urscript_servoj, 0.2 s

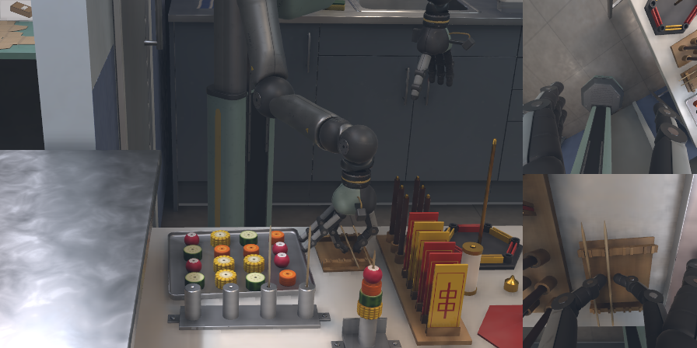R joints 16 8 27 80 -1 -97 111, 512 -466 31, 0 0 -100, -75 -67 0, 9, tips 0 -14 145, 23 103 129, 0 13 146, -23 101 130. L joints 113 -2 -115 93 -63 21 -85, 481 -61 280, 0 0 -100, 0 -100 0, 126, tips 0 76 145, 23 -74 147, 0 -74 147, -23 -74 147. Torso joints 839. Base. Camera 1195 -1807 855, -52 75 -41, 82 57 2
servoj([0.2756, 0.1386, 0.4669, 1.3879, -0.0128, -1.6916, 1.9405]) # right
rq_move(236) # right
set_thumb([0.000, -0.014, 0.145]) # right
set_index([0.023, 0.103, 0.129]) # right
set_middle([0.000, 0.013, 0.146]) # right
set_ring([-0.023, 0.101, 0.130]) # right
servoj([1.9679, -0.0278, -2.0130, 1.6281, -1.0953, 0.3699, -1.4848]) # left
rq_move(0) # left
set_thumb([0.000, 0.076, 0.145]) # left
set_index([0.023, -0.074, 0.147]) # left
set_middle([0.000, -0.074, 0.147]) # left
set_ring([-0.023, -0.074, 0.147]) # left
set_torso([0.839])
set_base([0.000, 0.000, 0.0000])

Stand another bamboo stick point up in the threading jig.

servoj([0.2699, 0.1354, 0.4658, 1.3915, -0.0115, -1.6883, 1.9408]) # right
rq_move(235) # right
set_thumb([0.000, -0.015, 0.145]) # right
set_middle([0.000, 0.013, 0.147]) # right
set_ring([-0.023, 0.104, 0.128]) # right
set_base([0.000, 0.000, -0.0001])
